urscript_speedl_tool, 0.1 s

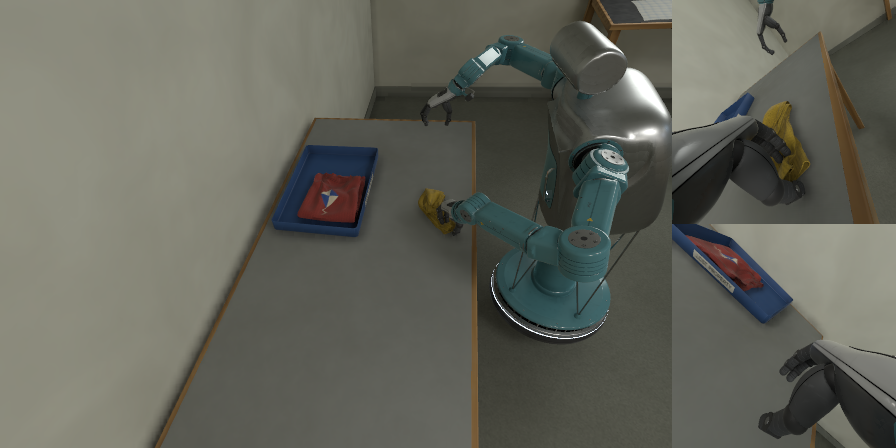R 291 865 1335, 0 100 -1, -97 0 23, 61, tips 15 9 124, 21 85 125, 4 84 125. L 255 945 860, -2 100 7, 34 7 -94, 39, tips 15 -20 124, 21 -73 125, 4 -74 125. Base. Camera 962, -9 72 69, 99 12 0

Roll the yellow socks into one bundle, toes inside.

speedl(in_tool([0.000, 0.000, 0.000, 0.00, 0.00, 0.00]), a=5) # right
rq_move(94) # right
set_thumb([0.000, 0.000, 0.000]) # right
set_index([0.000, 0.000, 0.000]) # right
set_middle([0.000, 0.000, 0.000]) # right
speedl(in_tool([0.000, 0.000, 0.000, 0.00, 0.00, 0.00]), a=5) # left
rq_move(175) # left
set_thumb([0.000, -0.015, 0.000]) # left
set_index([0.000, 0.015, 0.000]) # left
set_middle([0.000, 0.020, 0.000]) # left
set_base([0.000, 0.000, 0.00])
